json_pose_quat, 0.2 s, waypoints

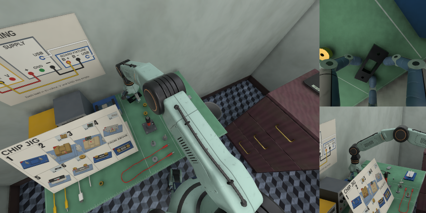R 485 453 3, 0 0 -100, 67 74 0, 52, tips 0 -35 135, 29 17 135, -29 17 135. Base. Camera 37 218 710, 49 7 -87, 13 -99 0
{"arm": {"position": [0.485, 0.453, 0.003], "rotation": [0.001, -0.360, -0.933, -0.002], "gripper": 0.052, "thumb": [0.000, -0.035, 0.135], "index": [0.029, 0.017, 0.135], "middle": [-0.029, 0.017, 0.135]}, "base": [0.000, 0.000, 0.000]}

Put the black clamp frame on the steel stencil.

{"arm": {"position": [0.485, 0.453, 0.001], "rotation": [0.003, -0.366, -0.931, -0.004], "gripper": 0.050, "thumb": [0.000, -0.032, 0.134], "index": [0.028, 0.016, 0.134], "middle": [-0.027, 0.016, 0.134]}}
